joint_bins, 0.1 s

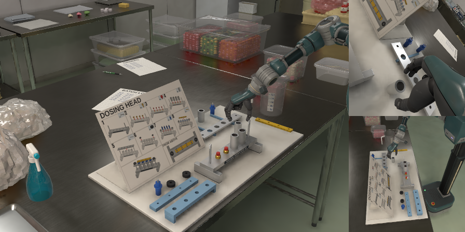R joints 85 61 -118 106 44 -31 54, 528 -209 91, -1 1 -100, 94 34 0, 60, tips 16 9 124, 23 84 126, 7 84 125, -10 41 66, -22 39 59. Torso joints 774. Base. Camera 64 1232 861, 43 -78 -45, -88 -47 -1

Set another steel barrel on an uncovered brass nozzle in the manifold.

126 127 129 126 126 129 129 143 128 130 128 128 126 128 128 126 128 128 128 128 128 128 128 128 128 128 128
